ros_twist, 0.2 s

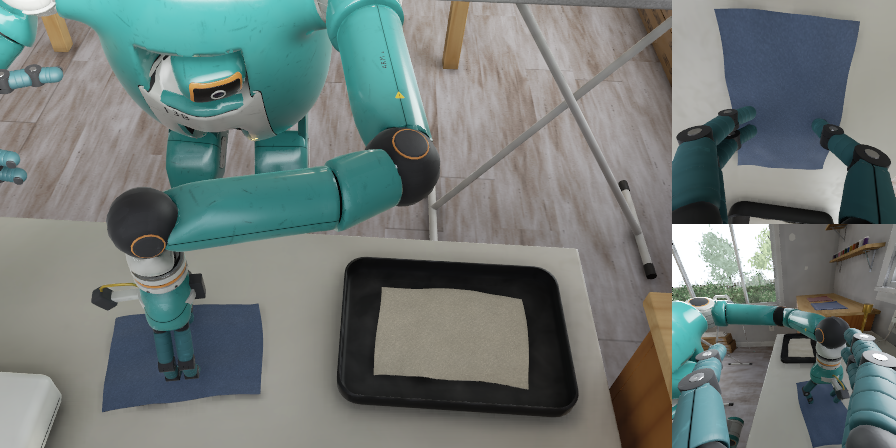R 447 -88 315, -7 99 -7, 100 7 -2, 126, tips 0 -75 146, 12 74 147, -12 74 147. L 542 52 33, 0 1 -100, -98 -18 0, 61, tips 0 40 145, 12 -38 146, -12 -38 146. Camera 960 273 763, -65 -4 -76, -7 100 0

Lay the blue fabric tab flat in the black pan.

right_twist: {linear: {x: 0.000, y: 0.000, z: 0.000}, angular: {x: 0.00, y: 0.00, z: 0.00}}
right_gripper: {position: 0.126}
right_thumb: {thumb_x: 0.000, thumb_y: 0.000, thumb_z: 0.000}
right_index: {index_x: 0.000, index_y: 0.000, index_z: 0.000}
right_middle: {middle_x: 0.000, middle_y: 0.000, middle_z: 0.000}
left_twist: {linear: {x: 0.010, y: 0.000, z: -0.018}, angular: {x: 0.00, y: 0.00, z: 0.00}}
left_gripper: {position: 0.061}
left_thumb: {thumb_x: 0.000, thumb_y: 0.000, thumb_z: 0.000}
left_index: {index_x: 0.000, index_y: 0.000, index_z: 0.000}
left_middle: {middle_x: 0.000, middle_y: 0.000, middle_z: 0.000}
